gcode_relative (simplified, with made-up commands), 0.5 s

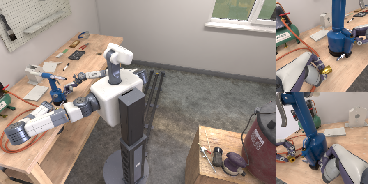R 587 176 51, -45 62 -65, 81 59 -1, 0, tips 21 44 80, 17 47 124, 6 44 74, -10 40 66, -22 38 59. L 484 320 50, 11 -38 -92, -95 -32 2, 16, tips 14 -29 124, 21 -60 125, 5 -60 125, -13 -55 122, -28 -58 110. Base. Camera -683 461 1116, 56 -50 -66, -66 -75 1

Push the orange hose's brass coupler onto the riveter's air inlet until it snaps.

T1 G91 G1 X-1.8 Y1.7 Z-2.5
T2 G91 G1 X13.1 Y-18.6 Z-9.8 A0.1 B-1.3 C9.7 S1.0
T2 M100 (ring) -0.3 1.4 -0.8
